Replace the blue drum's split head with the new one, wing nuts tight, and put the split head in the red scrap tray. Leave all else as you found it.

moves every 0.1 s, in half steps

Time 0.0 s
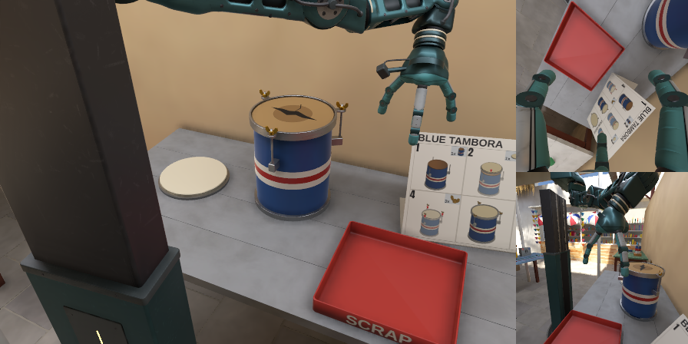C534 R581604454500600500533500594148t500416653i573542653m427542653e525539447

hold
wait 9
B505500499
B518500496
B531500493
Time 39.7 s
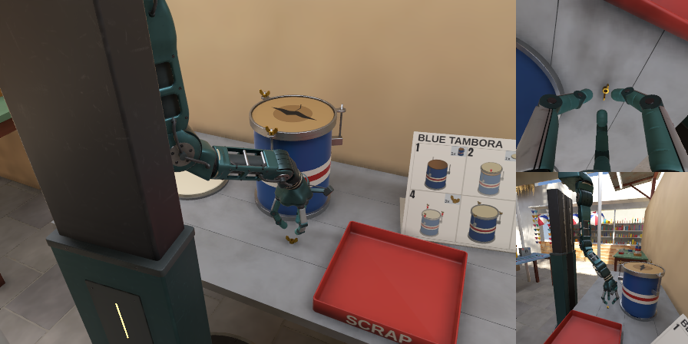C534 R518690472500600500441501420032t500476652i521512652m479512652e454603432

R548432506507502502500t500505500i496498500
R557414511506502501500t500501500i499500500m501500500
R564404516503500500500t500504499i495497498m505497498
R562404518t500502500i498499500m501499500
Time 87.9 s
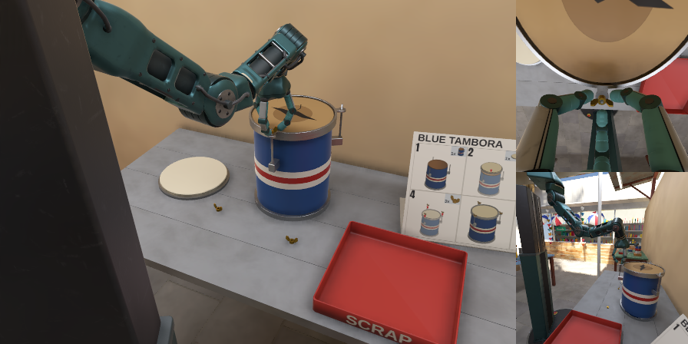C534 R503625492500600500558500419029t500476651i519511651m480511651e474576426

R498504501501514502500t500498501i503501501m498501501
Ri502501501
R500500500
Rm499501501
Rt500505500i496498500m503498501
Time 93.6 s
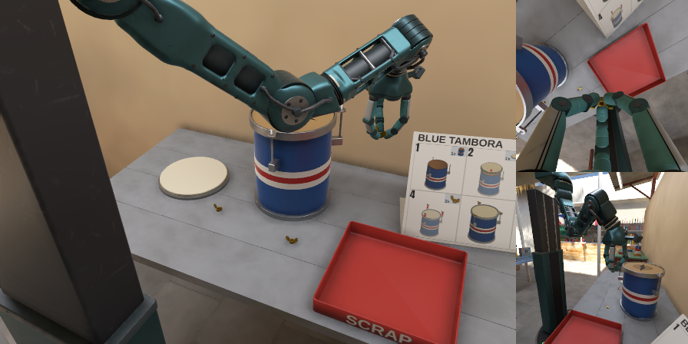C534 R566614461499600500503500400010t500487652i510506653m487508653e508575419

hold
hold
R494522494499508501500
R489550489500518503500
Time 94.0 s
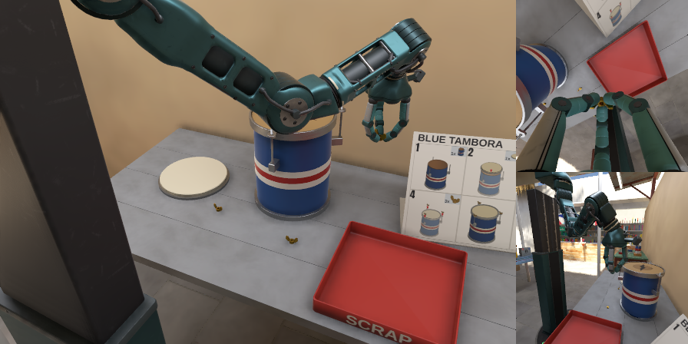C534 R565618461499600500499500400010t500487652i510506653m487508653e508576419

R477580480500528506500i493497496m511495494
R472598475499536507500
R466608469497540506500
R462608465497540503500
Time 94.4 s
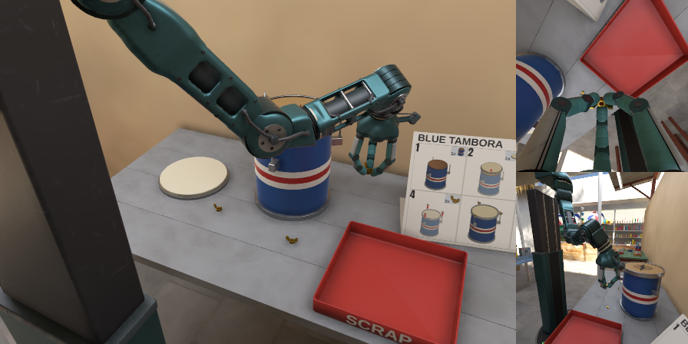C534 R559639455494600500473498404010t500487652i510506653m487507652e498585414

R456604462499538501500t500505497i492496496m512494494
R453600459499536501500t500505498i493497497m510495495
R447596456497536500500i493497497m510495495
R445594454497536500500
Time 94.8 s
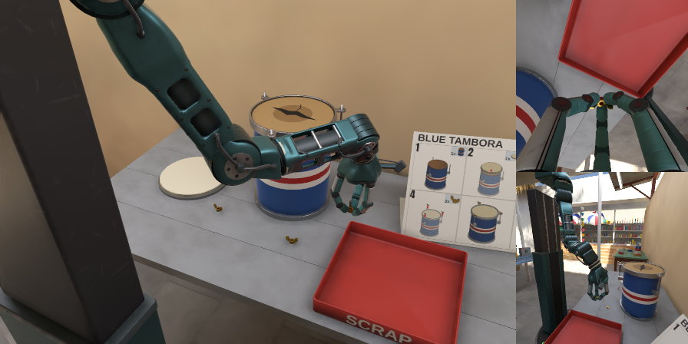C534 R549660446493600500448496415010t500487652i510506653m487507652e484594408

R440590452497534500500i493497496m511495495
R437586452497534497500
R432582450496532496500
R428576445497530494500
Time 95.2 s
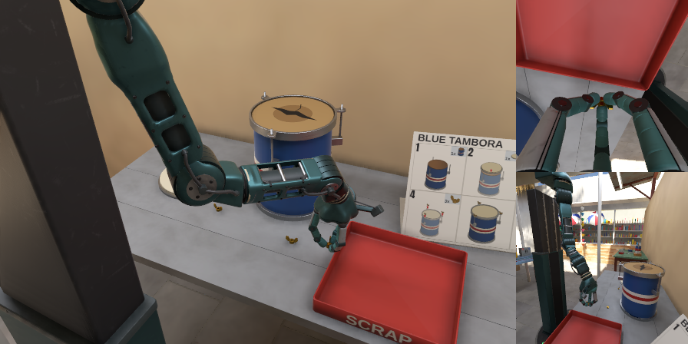C534 R535679435494600500429496430010t500487652i510506653m487507653e468600401

R425570445497530494500i493497497m511495494
R420568447500528494500
R425566451500524494500
R435564458500520494500i493497497m511495495
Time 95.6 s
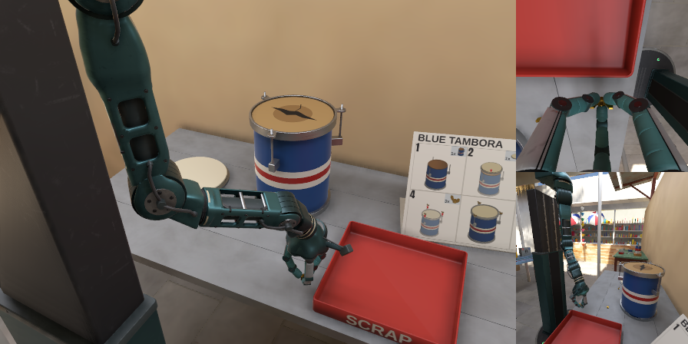C534 R519693424498600500416499446010t500487652i510506653m487507652e452603395

R457558472499512496500i493497497m511495495
R477550486m511495495
R493538496499502499500i493497496m511495494
R499526499i493497496m511495494
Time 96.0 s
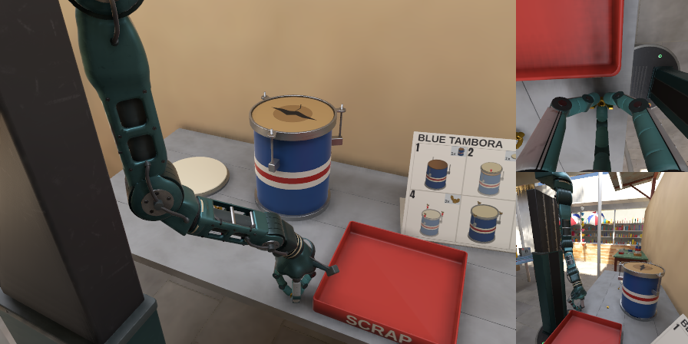C534 R514702421500600500414500449010t500487652i510506653m487507653e451603395

Ri493497496m511495494
Ri494498498m511495495
Rt500506497i493497497m512495494
Ri492496496m513494493
